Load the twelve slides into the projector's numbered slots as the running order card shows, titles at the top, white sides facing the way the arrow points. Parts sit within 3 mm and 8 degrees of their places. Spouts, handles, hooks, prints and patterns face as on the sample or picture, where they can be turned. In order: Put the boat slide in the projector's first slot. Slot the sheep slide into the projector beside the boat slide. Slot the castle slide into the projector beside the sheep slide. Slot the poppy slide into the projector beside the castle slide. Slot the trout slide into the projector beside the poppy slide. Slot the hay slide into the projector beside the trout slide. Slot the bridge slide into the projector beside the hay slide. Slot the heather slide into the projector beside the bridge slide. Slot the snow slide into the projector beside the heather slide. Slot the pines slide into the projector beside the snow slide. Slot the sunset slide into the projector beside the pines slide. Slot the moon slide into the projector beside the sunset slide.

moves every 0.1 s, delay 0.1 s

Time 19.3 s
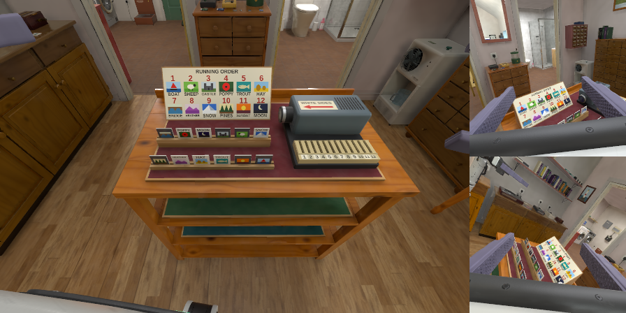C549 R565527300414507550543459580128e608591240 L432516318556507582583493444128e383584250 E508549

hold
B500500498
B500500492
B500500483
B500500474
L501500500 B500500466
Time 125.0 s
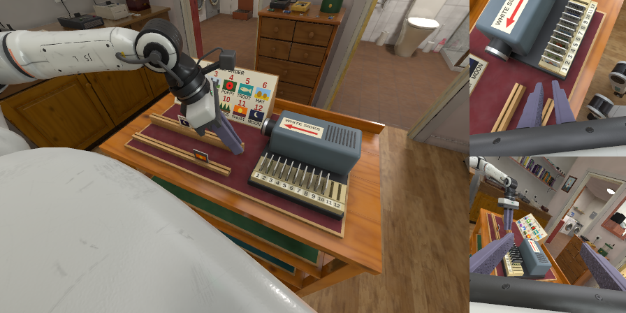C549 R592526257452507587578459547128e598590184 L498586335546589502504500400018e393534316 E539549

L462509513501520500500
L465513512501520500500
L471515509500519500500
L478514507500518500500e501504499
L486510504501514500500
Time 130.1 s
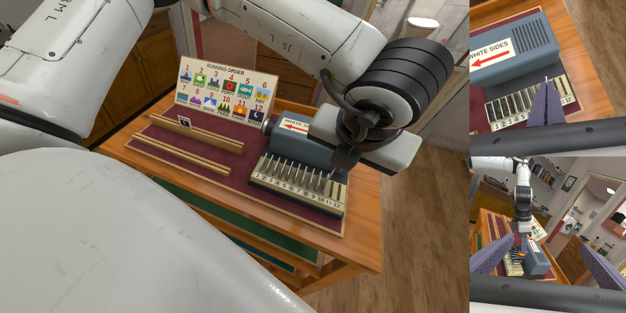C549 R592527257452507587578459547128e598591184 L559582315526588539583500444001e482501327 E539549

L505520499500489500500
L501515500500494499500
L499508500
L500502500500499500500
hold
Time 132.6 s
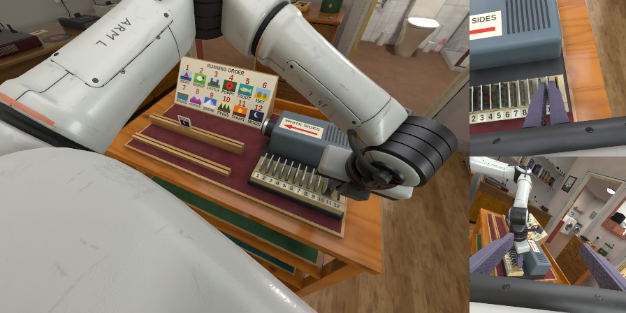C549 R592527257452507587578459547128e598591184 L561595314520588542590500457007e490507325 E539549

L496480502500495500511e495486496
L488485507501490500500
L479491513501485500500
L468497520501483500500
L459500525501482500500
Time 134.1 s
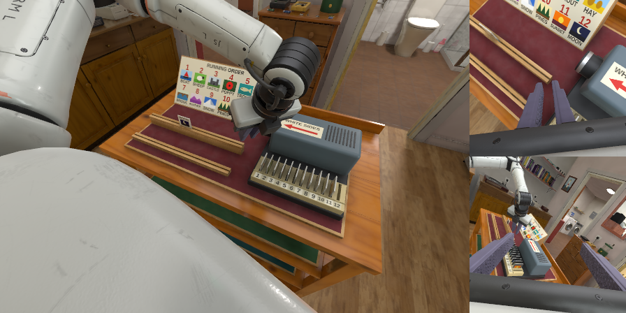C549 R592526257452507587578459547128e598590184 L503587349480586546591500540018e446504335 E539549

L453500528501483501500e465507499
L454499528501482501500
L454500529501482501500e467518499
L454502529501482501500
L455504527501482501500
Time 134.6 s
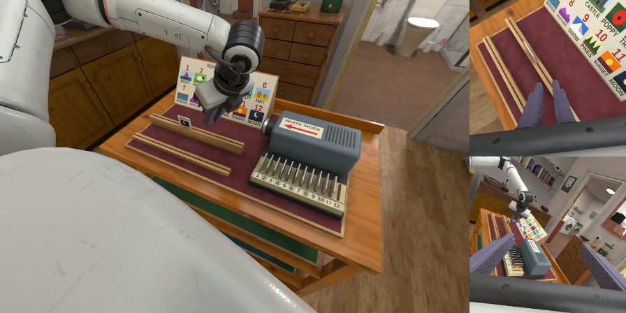C549 R592527257452507587578459547128e598591184 L478587365465586537573500568018e427511334 E539549

L459505524501483501500
L467506519501483502500
L476506515501484502500
L486504509501488501500
L493502504501492500500
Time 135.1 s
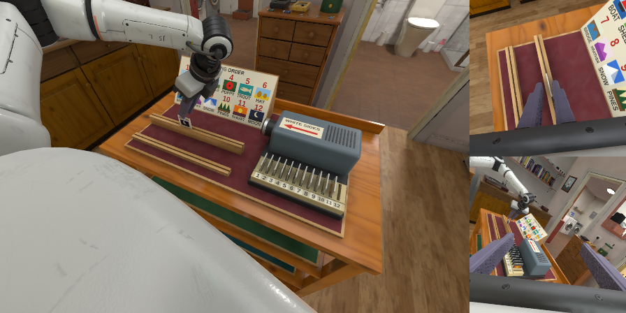C549 R592527257452507587578459547128e598590184 L459590376453585525548501588018e422516334 E539549

L497500501
hold
hold
L501506501
L501512501
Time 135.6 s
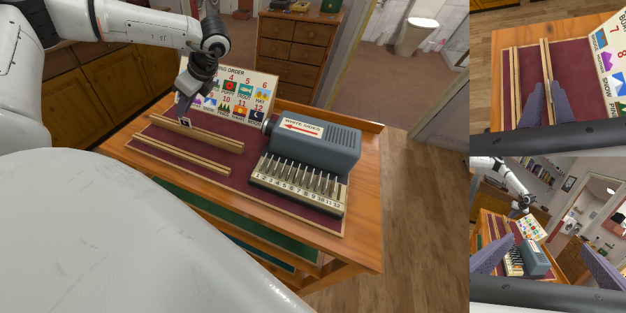C549 R592527257452507587578459547128e598590184 L458590376452585523544500590018e422516334 E539549

L501514501e502509503
L501513501500500500482
L500510500
L500506500
hold
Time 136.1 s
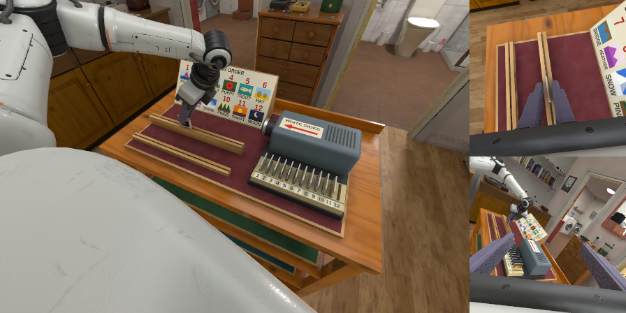C549 R592527257452507587578459547128e598590184 L458597377452585523544500590018e423519335 E539549

hold
hold
hold
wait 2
L500492500
L500482500
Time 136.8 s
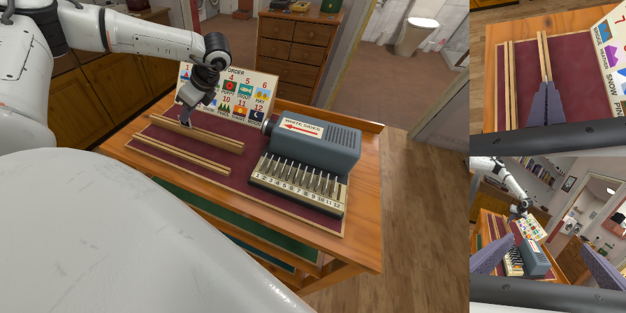C549 R592527257452507587578459547128e598590184 L458597377452585523544500590001e423519335 E539549

L500472500500503500500
L501466500500507500500
L505470498500511500500
L510479494500513501500
L520488488500514501500
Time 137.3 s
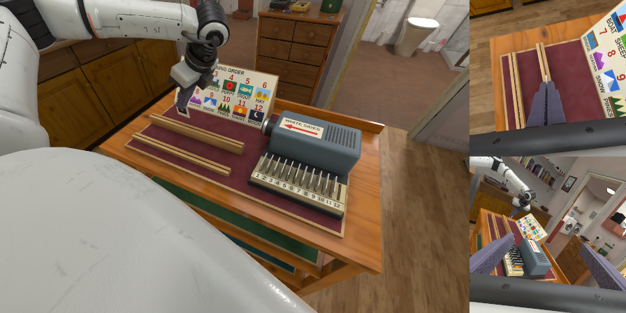C549 R592527257452507587578459547128e598591184 L460582376456585529554500584001e419516333 E539549

L530495483500515500500
L538499478500515500500e518488504
L543501474500515500500e526485505
L546500472500515500500
L546501471499515500500
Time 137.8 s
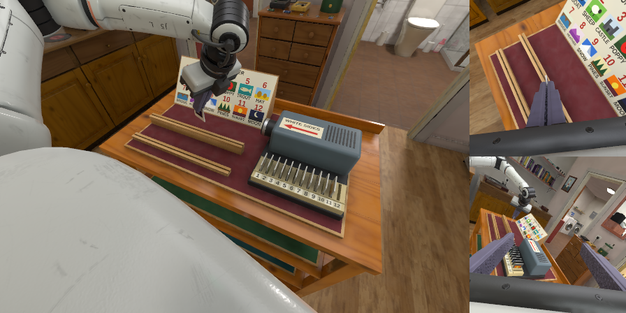C549 R592527257452507587578459547128e598590184 L479580365465584541576500565001e430510335 E539549

L545501472499515500500
L545500473499515499500
L546500472499515499500e537490500
L546500472500515500500e539490498
L546500472500515500500e538492497
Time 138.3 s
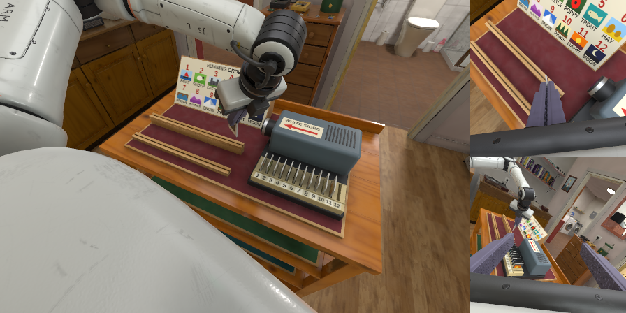C549 R592526257452507587578459547128e598590184 L504580349478584549591500541001e451504336 E539549

L545500473499515499500e537494495
L545500473499515499500
L546501472500515500500
L546500472500515500500
L546500472500515499500
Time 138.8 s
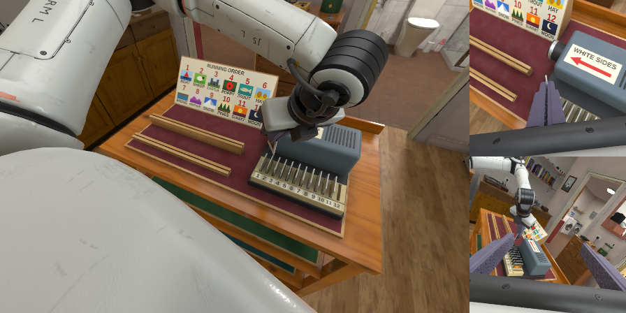C549 R592527257452507587578459547128e598591184 L529580334492584553599501513001e473503331 E539549

L545500473499515499500
L545500473499516499500e530499485
L544500473500516499500
L542500474500515499500
L536502478500515500500
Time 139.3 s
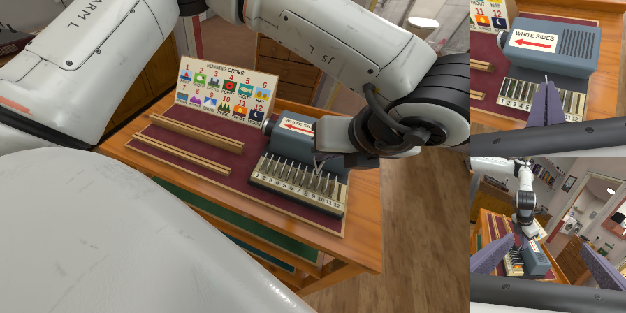C549 R592526257452507587578459547128e598590184 L554580319508584553599500484001e490503323 E539549

L528504484500515500500
L518512489500515499500
L510519494500513499500
L504520498500509499500
L501516499500505500500
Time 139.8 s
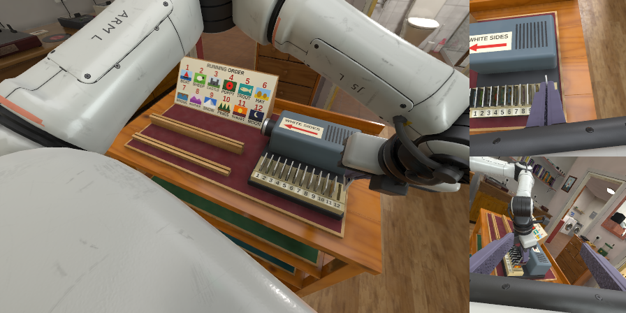C549 R592526257452507587578459547128e598590184 L565586312521584549592501460001e494507323 E539549

L500509500499502500500
hold
L499500500
hold
hold
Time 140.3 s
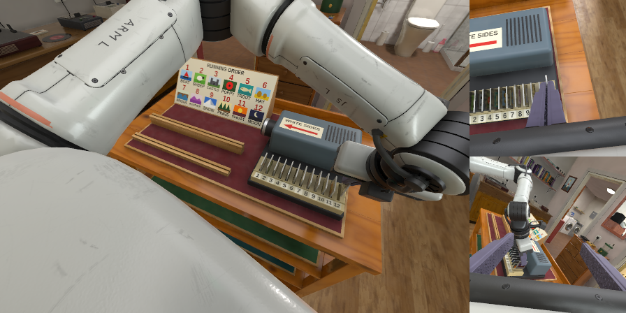C549 R592526257452507587578459547128e598590184 L565589312523585548590500457001e493509323 E539549

L499503500
L499507499
L499510499
L500511500
L500511500
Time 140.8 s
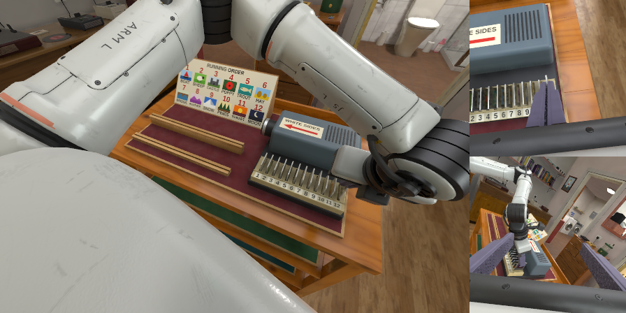C549 R592526257452507587578459547128e598590184 L565592312523585548590500457001e494511324 E539549

L500510500
L500509500
L500507500500500500510
L500504500500500500507
L500502500
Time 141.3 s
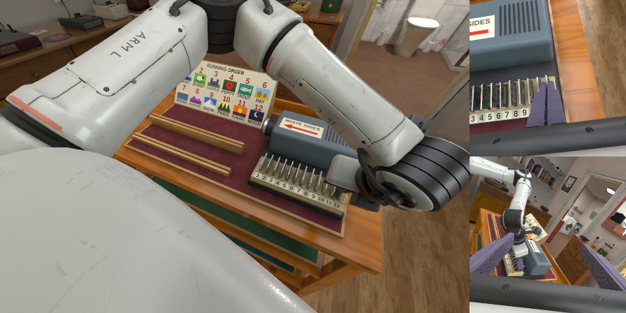C549 R592526257452507587578459547128e598590184 L565597312523585548590500457001e495513324 E539549

hold
hold
hold
hold
hold
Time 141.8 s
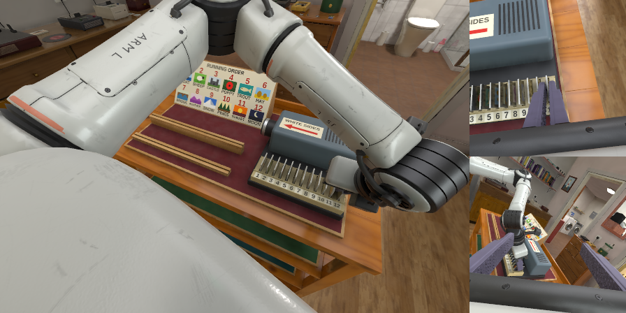C549 R592526257452507587578459547128e598590184 L565597312523585548590500457007e495513324 E539549

hold
hold
hold
L500492500
L500481500500500500540e496487498
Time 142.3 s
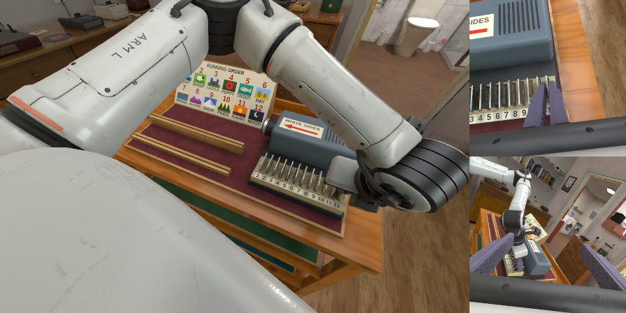C549 R592526257452507587578459547128e598590184 L565597312523585548590500457007e495512324 E539549

L499466499501500500540e492479497
L496456497500500500540e488475497
L485456491500500500540
L474461485500500500540
L465472479500500500540
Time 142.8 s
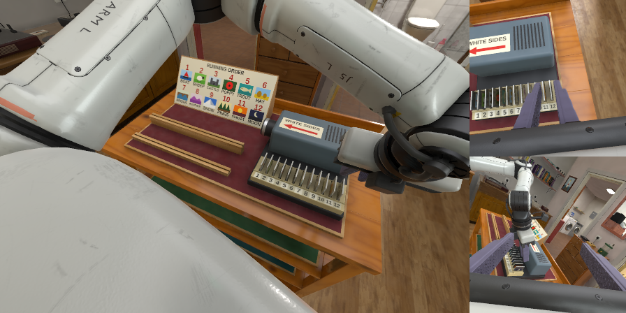C549 R592526257452507587578459547128e598590184 L560577309524584548590499457045e487500323 E539549

L462483476500500501540
L469492481500500501522
L480496488
L490499494
hold
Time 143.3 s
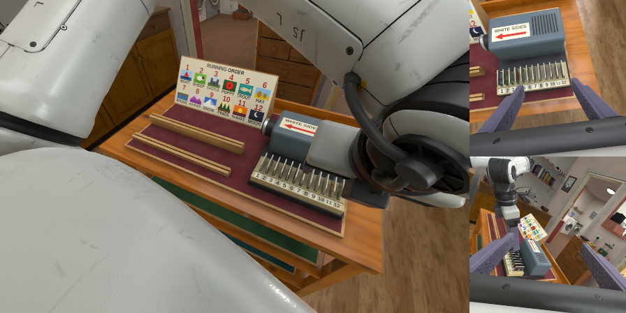C549 R592526257452507587578459547128e598590184 L545570299524584548590499456090e482495323 E539549

hold
hold
hold
hold
hold
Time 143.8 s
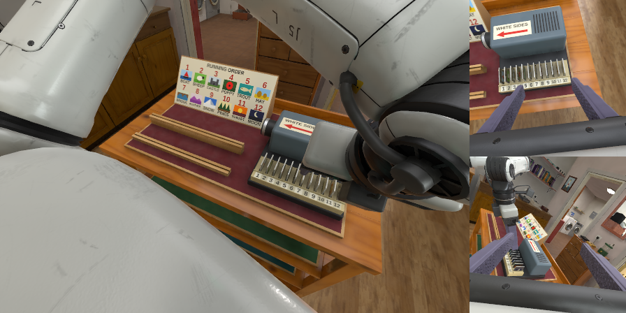C549 R592526257452507587578459547128e598590184 L545570299523585548590500457090e482495323 E539549

hold
hold
hold
hold
hold
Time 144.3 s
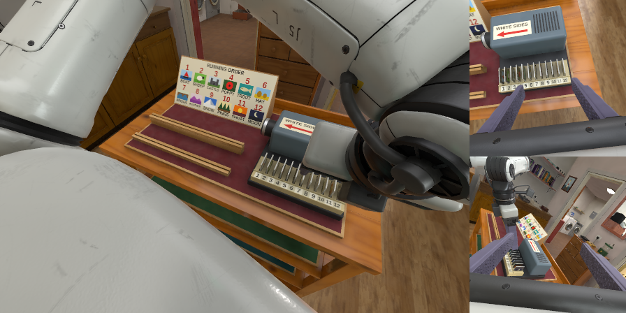C549 R592526257452507587578459547128e598590184 L545570299523585548590500457090e482495323 E539549

done
